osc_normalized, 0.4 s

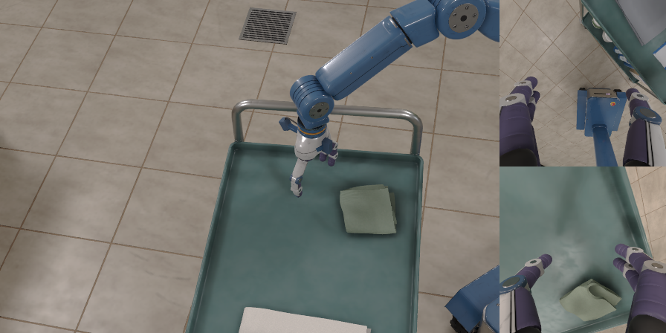R 642 -400 852, 1 0 -100, -93 -36 -1, 93, tips 0 -56 145, 12 55 146, -12 55 147. L 659 225 826, 0 0 -100, 0 -100 0, 126, tips 0 75 145, 12 -74 147, -12 -74 147. Camera 1274 558 2261, -29 -57 -77, -85 52 -7

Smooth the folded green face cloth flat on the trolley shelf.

[-0.090, 0.121, 0.172, 0.000, -0.004, 0.032, -0.12, 0.000, 0.040, 0.002, 0.000, -0.074, 0.000, 0.000, -0.074, 0.000, 0.000, 0.000, 0.000, 0.000, 0.000, 0.000, -1.00, 0.000, 0.000, 0.000, 0.000, 0.000, 0.000, 0.000, 0.000, 0.000]
